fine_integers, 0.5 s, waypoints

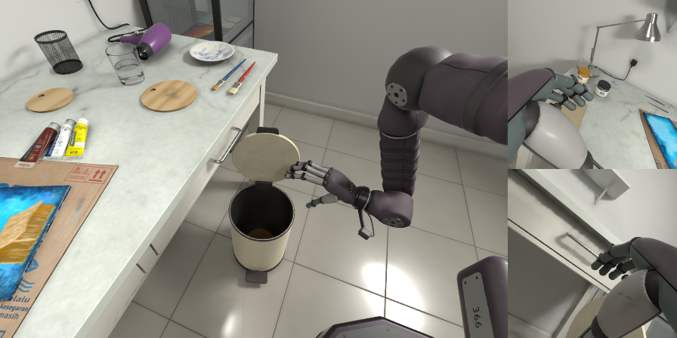R 435 -442 561, 82 -4 -58, 57 -3 82, 114, tips 15 -24 137, 21 110 141, 4 110 140, -13 110 136, -28 107 120. L 529 408 1028, 52 -67 -53, -80 -60 -2, 114, tips 15 24 137, 21 -109 141, 4 -109 141, -13 -110 136, -28 -111 118. Camera 417 0 1148, 22 -61 -76, -93 -36 2
43489,-44195,56058,16799,15960,8285,11420,1500,-2440,13713,2120,10971,14084,419,10962,14032,-1272,11000,13566,-2754,10658,12040,52894,40788,102756,21751,-10970,12120,11420,1504,2438,13741,2106,-10928,14061,398,-10931,14050,-1255,-10998,13595,-2805,-11108,11814

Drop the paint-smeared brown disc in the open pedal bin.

done
